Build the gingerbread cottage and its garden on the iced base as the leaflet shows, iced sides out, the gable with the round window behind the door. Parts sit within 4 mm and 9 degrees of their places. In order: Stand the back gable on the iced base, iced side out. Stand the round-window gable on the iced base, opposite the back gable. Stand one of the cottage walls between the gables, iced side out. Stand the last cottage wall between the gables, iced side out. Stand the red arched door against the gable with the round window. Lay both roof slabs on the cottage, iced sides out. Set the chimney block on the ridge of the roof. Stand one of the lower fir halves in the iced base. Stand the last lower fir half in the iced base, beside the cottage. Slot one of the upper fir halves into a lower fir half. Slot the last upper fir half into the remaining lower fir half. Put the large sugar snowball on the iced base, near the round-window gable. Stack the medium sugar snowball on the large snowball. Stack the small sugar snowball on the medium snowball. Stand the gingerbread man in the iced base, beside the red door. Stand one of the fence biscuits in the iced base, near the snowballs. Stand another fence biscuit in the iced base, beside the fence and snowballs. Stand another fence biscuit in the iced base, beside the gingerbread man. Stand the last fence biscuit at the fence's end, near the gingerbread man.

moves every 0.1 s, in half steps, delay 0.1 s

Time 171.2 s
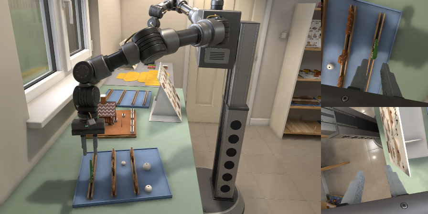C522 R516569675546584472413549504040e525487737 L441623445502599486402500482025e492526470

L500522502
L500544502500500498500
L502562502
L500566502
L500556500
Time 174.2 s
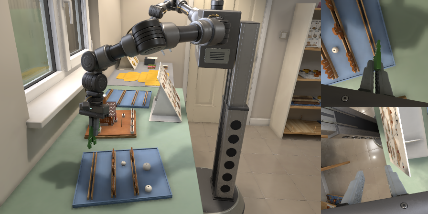C522 R516569675547584472413549504040e525487737 L437617476495599487408500539005e492519470

L488474610500558500500
L490478610500558500500
L490480610502558500500
L488480612502558500500
L488482610500558500500e467482555
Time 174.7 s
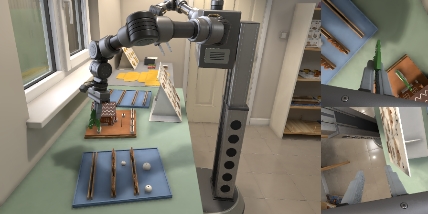C522 R516569675546584472413549504040e525487737 L434611503489599491438500579005e485513478

L488486612500560500500e467484559
L488492608500556500500e469486561
L490506590500546500500
L495516564500534500500
L499516532502518500500
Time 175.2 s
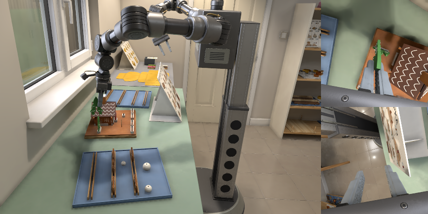C522 R516569675546584472413549504040e526488737 L431609530486599497482501598005e477510493

hold
L500502500
L500500498500500500500
L500500500
L500508500
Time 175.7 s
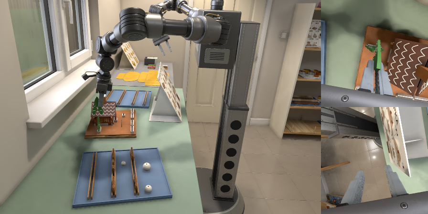C522 R516569675546584472413549504040e526488737 L431611534485599499490500599005e476511495

L502524500
L502542500
L502556500
L500558500500500500500
L500550500
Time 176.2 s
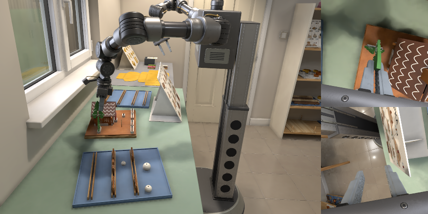C522 R516569675546584472413549504040e526488737 L431618534486599499490500599005e475516497

L500538502
L502530500
L500518500
L500514500
L500512500
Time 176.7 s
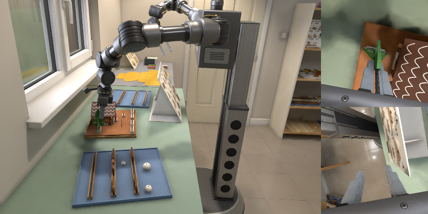C522 R516569675546584472413549504040e526488737 L431628534486599499490500599005e475523498

L500512500
L500508500
L500504500
hold
hold
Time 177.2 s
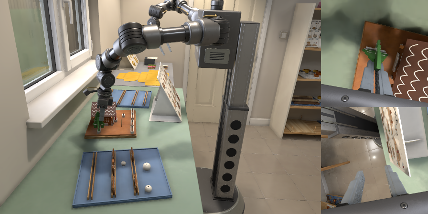C522 R516569675546584472413549504040e526488737 L431630534486599499490500599005e475525499

hold
L500510500
L500518500
L502526500
L500524500
hold
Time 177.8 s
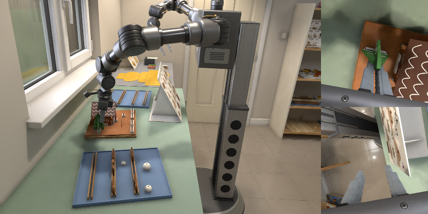C522 R516569675546584472413549504040e526488737 L431633534486599499490500599005e475527500

hold
hold
L500502500500500500513
hold
hold
hold
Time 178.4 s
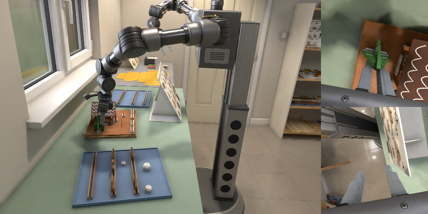C522 R516569675546584472413549504040e526488737 L431636534486599499490500599017e475529500

L502496500
L504480500
L506458500
L508432500
L516418494500498498503
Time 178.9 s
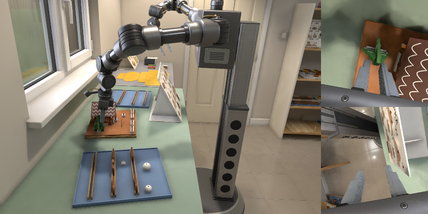C522 R516569675547584472413549504040e526488737 L432630534486599499490500599018e475526499

L537432467500492496500
L557462435500484496508
L570490413500480494500
L572502405500478494507
L574510407502480494500
